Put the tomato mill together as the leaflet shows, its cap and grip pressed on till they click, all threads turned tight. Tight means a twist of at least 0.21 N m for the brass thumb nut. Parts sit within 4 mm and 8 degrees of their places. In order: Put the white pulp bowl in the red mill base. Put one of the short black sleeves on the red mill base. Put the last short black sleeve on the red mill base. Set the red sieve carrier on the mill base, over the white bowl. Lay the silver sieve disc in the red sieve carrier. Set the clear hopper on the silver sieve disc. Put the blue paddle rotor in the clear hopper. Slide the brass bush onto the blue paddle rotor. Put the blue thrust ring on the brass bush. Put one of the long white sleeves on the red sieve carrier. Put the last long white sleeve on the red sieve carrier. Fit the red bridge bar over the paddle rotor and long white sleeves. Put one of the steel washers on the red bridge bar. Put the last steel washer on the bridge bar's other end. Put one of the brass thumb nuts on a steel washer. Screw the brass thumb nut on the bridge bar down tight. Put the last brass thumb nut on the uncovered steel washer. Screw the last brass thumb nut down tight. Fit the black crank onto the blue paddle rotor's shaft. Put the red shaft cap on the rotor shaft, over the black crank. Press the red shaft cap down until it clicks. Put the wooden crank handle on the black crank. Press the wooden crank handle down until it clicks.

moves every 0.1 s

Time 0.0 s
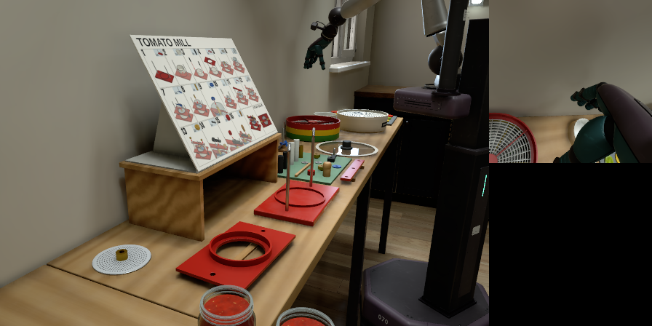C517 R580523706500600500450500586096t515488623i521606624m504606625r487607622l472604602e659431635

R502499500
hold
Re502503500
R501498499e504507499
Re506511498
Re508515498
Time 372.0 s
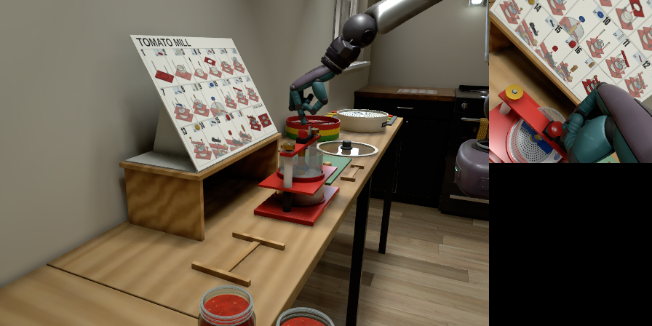C517 R537544488500600500403500526000t523545583i517549625m506544575r490540570l478538563e641449490

R502502500t497499498i500499500l500500496
R502506501501500500500t499500498
R502509501t499500498
R501509501
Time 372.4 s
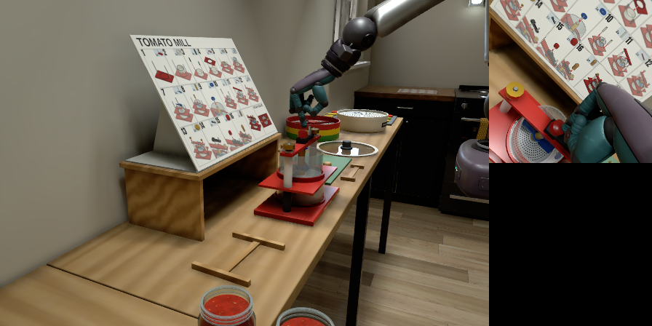C517 R537547488500600501403500526000t521544581i517547624m506544574r490540566l478538560e641449490

R501508500
R502506500
R503507500
R503509500
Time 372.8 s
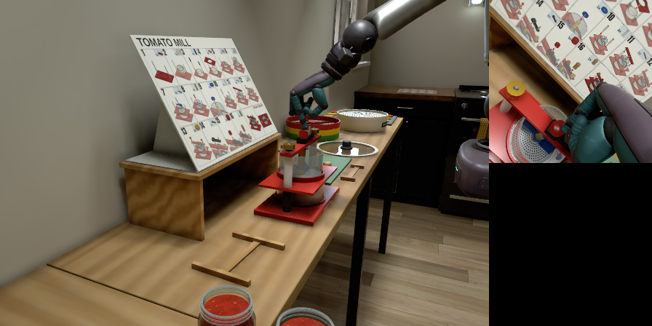C517 R537548488499600501403499526000t521544580i518545623m506544574r490540566l478538560e640449490

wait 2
R503508500
hold
Ri499504501
hold
R503505500i499505502
R502495500
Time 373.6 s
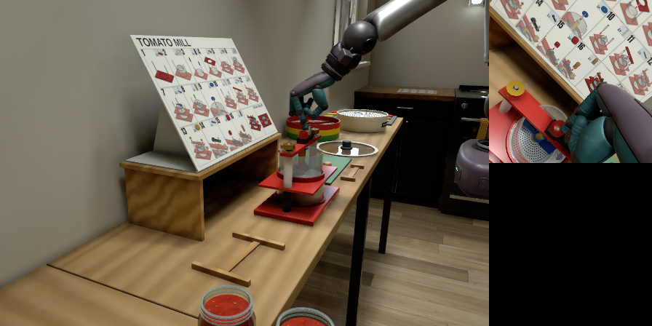C517 R537548488499600500403499526000t521544580i518544623m506544574r490540566l478538560e639449490

R502486500i499506502
R501486500i499507502
R501489500i500502501
Ri500499500
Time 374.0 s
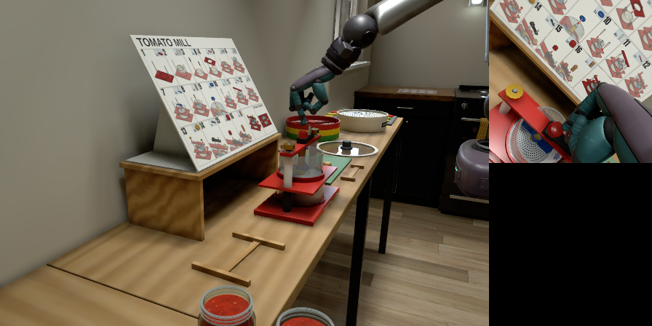C517 R537544488500600501403500526000t521544580i517549625m506544574r490540566l478538560e641449490

hold
hold
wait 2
Rt500500503i499505501m500500501
Rt499498518i499520504m500501513
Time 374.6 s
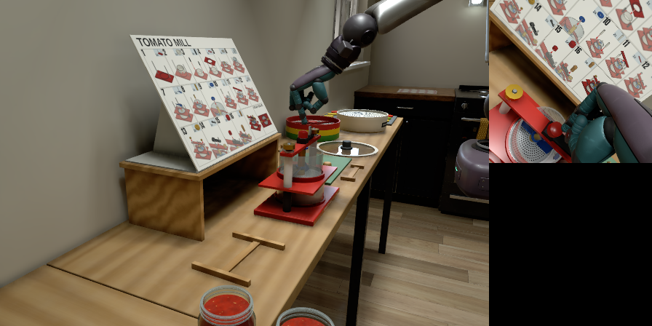C517 R537544488500600501403500526000t521544581i517547624m506544574r490540566l478538560e641449490

Rt497480539i501539504m499511534
Rt495452540i505549501m499541547l501501500
Rt495448523i505538497m500553535
Rt498465504i506526495m501544515
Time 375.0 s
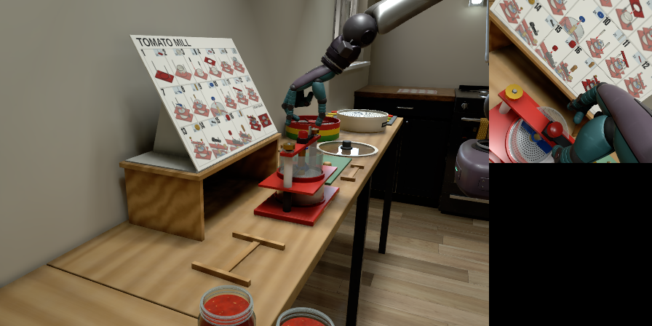C517 R537544488500600501403500526067t516503626i520593628m505579624r490540566l478539560e641449490

Rt499484497m501528502
hold
hold
R502500502t500502501i500499500m501500500
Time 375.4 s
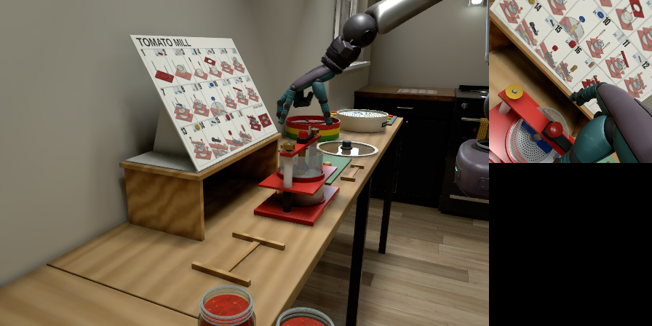C517 R537544488500600501403500526096t515488623i524604625m506606626r490540566l478539560e641449490

R508507513500501500500t500511501i500488500m500488499
R515515525500503500500t500511501m500488500e504500506
R522523538500505500500t500513501i500492499m500489500e505501507
R525527544499506500500i500491499m500488500
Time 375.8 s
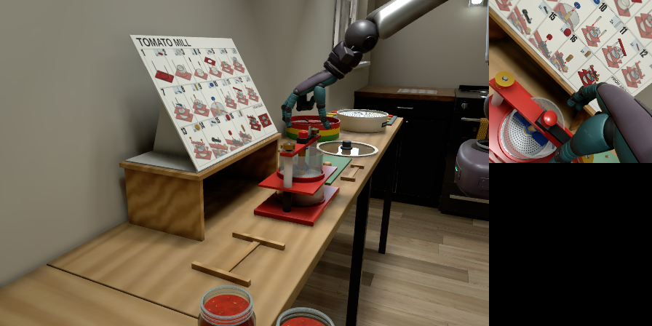C517 R541548495500600501404500529078t515499626i524591625m506594625r490540566l478539560e642449491

R527530547499506500500i500488500m500488500
R527531547500507500500t500503498i500488500m500488500
R528531548500507500500t500507499i500489500m500488500
R528530548500507500500t500510500i500495500m500495500
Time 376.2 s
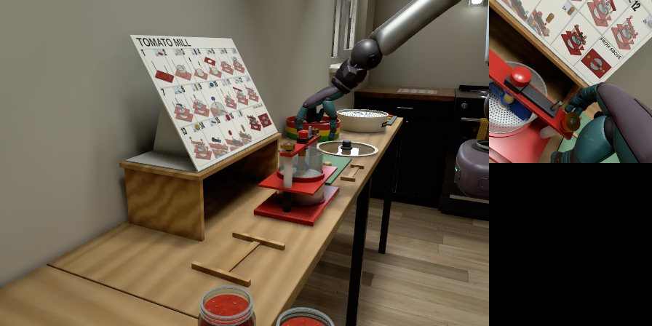C517 R549559511500600500407500536056t515507624i524577625m506579625r490540566l478539560e642449494

R528530548500507500500t500511500i500496500m500495500
R527531547500507500500t500501500i500499500m500499500
R527531546500507500500t500506499i500495499m500494499r500500499l501500499
R525531543500507500500t500504500i500499500m500498500r501500500l501500500
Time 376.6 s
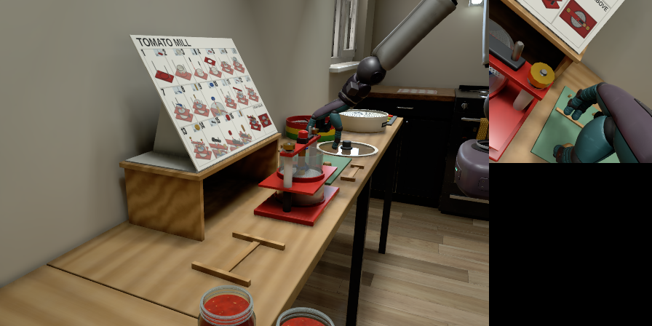C517 R558570527500600499410500544044t515515624i524573625m506574625r490540566l479539560e638451498

R521528535t500505500
R516525526501504500500t500506499i500498500m500498499
R510516516t500502500i500501500m500501500r499500500
Rr499500500
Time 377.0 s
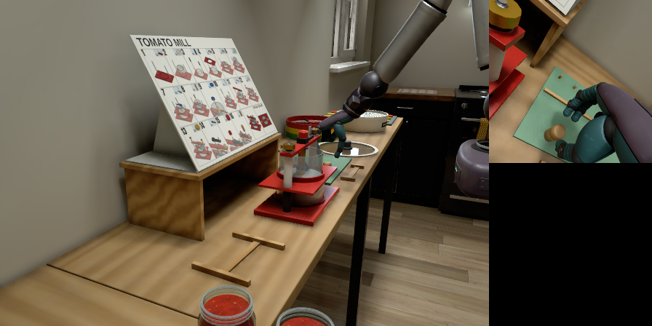C517 R564579537500600499412501548035t515522624i524571625m506571625r491540566l479539560e630454500

hold
hold
hold
hold
hold
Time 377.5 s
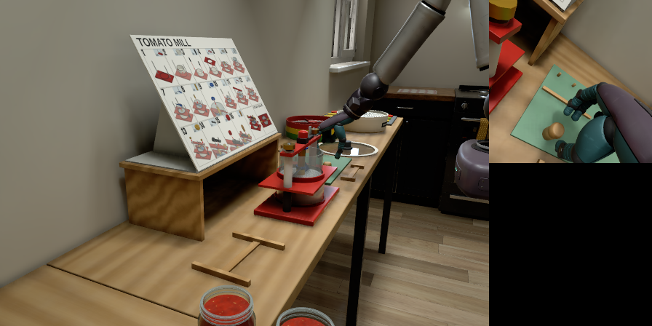C517 R564580538500600500413500549037t515521624i524573625m506573625r490540566l479539560e629454500

R500510499
R500519499
R500524499
R501521500
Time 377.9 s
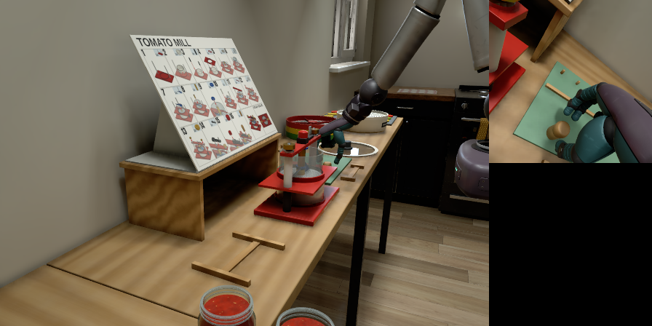C517 R564585538500600500413500549038t515521624i524573625m506573625r490540566l479539560e623456499

R501514500
hold
hold
hold
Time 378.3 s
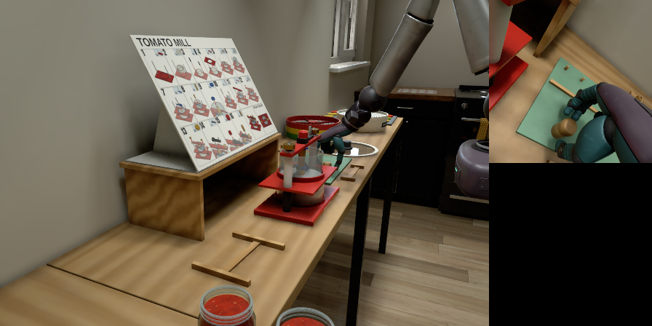C517 R564588538500600500413500549038t515521624i524573625m506573625r490540566l479539560e618458498

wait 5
Rt500505500i500496500m500495500
hold
Rt500505500i500496500m500495500
Rt500504500i500496500m500495500
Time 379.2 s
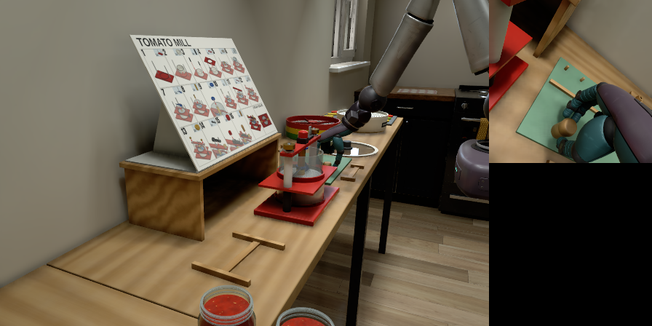C517 R564588538500600500413500549027t515526624i524569625m506568625r490540566l479539560e618458498

Rt500504500i500496500m500495500
Rt500504500i500496500m500495500
Rt500504500i500496500m500495500
Rt500499500i500496500m501500500
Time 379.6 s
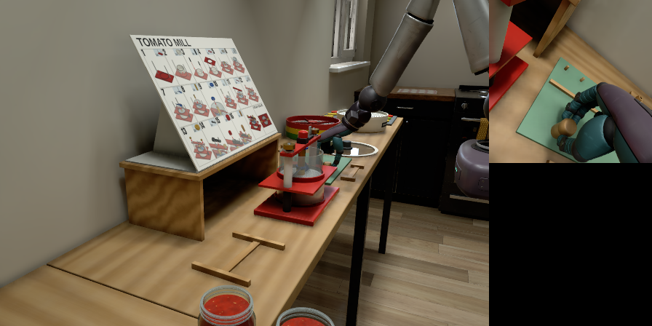C517 R564588538500600500413500549020t515528625i524565625m506563626r490540566l479539560e618458498

Rt500501500i500501500m500499500
Rt500508498i499498499m500496498r500500499l500500499
Rt501515496i499496498m499493497r500500497l500500497
Rt501516495i499493498m500492497
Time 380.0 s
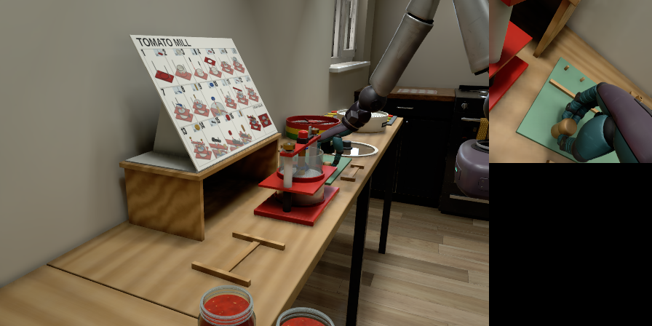C517 R564588538500600500413500549018t515530624i523564625m506563625r490540564l479539558e618458498

R500491497r500500497l501500497
R498475494500499501500m500492497r500500497l501501498
R496460488i499493498l501501498
R493451483r500500497l500500498
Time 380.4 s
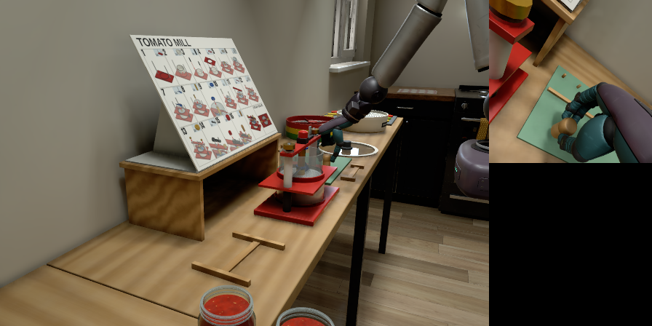C517 R563580535499600500412500548018t516531624i524564625m506563625r490540561l479540555e625455497

R491447478
R489445475500499500500r500501497l500500498e553485495
R488443473t501515495i499492498m499491496l500501498
R487442470r500501498l500501498
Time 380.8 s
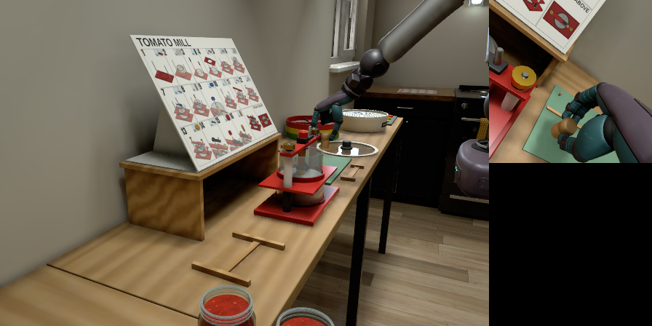C517 R559561527499600500412499548018t516531624i524564625m506563625r490541558l478540553e644449495

R486443467500498499500r500501498
R484445465l500501499
R481450462
R476459458499499500500r499501499l500501499
